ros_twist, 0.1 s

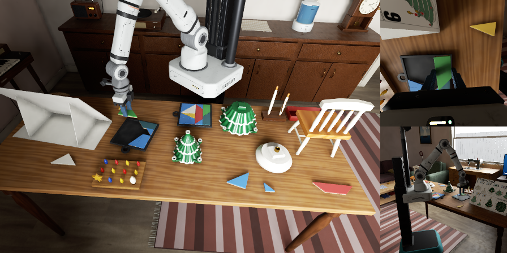R 515 -20 93, 0 -1 -100, -86 -51 0, 38. Base. Camera 890 721 774, -53 -47 -71, -68 74 2

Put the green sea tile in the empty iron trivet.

twist: {linear: {x: -0.030, y: 0.048, z: -0.126}, angular: {x: 0.02, y: -0.02, z: -0.13}}
gripper: {position: 0.028}
cmd_vel: {linear: {x: 0.000, y: 0.000}, angular: {z: 0.00}}
